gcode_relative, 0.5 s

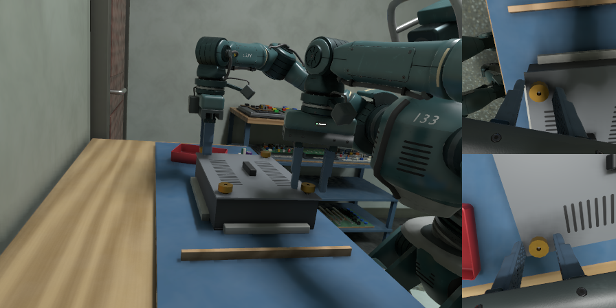R 530 -112 92, -1 -1 -100, 0 100 -1, 37. L 382 122 93, 0 0 -100, 95 -30 0, 37. Base. Camera 648 643 272, -22 -94 -24, -97 20 10

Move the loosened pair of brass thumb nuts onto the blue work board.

T1 G91 G1 X-0.5 Y-0.4 Z-0.7 A0.1 B-0.8 C-61.7 S37.5
T2 G91 G1 X0.3 Y0.3 Z-0.7 A0.1 B0.2 C-61.4 S37.2
